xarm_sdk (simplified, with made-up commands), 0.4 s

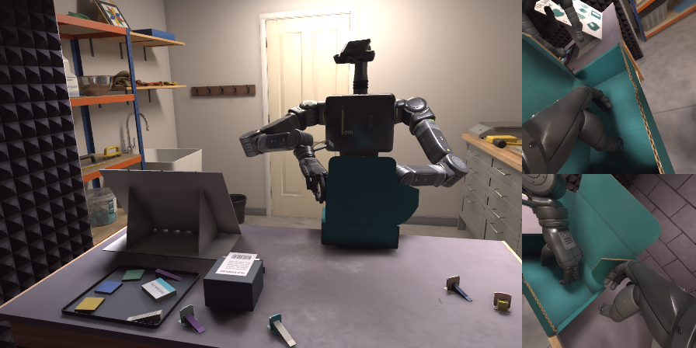R 541 -93 1040, 14 11 -98, 82 54 18, 35, tips 15 21 124, 24 72 126, 4 70 125, -10 40 66, -22 39 60. L 517 39 918, 2 -1 -100, -37 93 -2, 61, tips 14 -4 125, 22 -79 125, 6 -81 125, -10 -40 66, -21 -39 59. Base. Camera 1678 76 1414, -92 -30 -24, -30 95 -4
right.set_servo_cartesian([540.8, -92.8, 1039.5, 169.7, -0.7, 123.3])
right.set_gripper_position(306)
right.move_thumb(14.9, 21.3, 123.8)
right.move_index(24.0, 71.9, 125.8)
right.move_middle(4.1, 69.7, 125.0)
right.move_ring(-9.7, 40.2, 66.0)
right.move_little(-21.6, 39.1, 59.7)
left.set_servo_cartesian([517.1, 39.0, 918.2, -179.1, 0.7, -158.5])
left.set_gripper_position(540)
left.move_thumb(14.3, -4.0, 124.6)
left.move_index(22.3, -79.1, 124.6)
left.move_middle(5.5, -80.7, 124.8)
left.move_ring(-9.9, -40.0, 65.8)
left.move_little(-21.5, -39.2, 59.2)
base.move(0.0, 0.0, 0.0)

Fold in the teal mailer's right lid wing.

right.set_servo_cartesian([561.3, -68.7, 1038.0, 169.7, 0.1, 114.8])
right.set_gripper_position(334)
right.move_thumb(14.8, 21.8, 124.2)
right.move_index(25.0, 74.2, 126.0)
right.move_middle(7.1, 74.7, 126.0)
right.move_ring(-9.7, 40.2, 65.4)
right.move_little(-21.3, 38.4, 59.7)
left.set_servo_cartesian([511.1, 39.1, 902.2, -179.7, 0.0, -159.1])
left.set_gripper_position(432)
left.move_thumb(17.0, -18.3, 124.4)
left.move_index(24.5, -83.5, 125.2)
left.move_middle(6.8, -87.0, 125.8)
left.move_ring(-9.9, -40.2, 65.6)
left.move_little(-21.1, -39.3, 59.1)
base.move(-0.1, 0.4, 0.1)
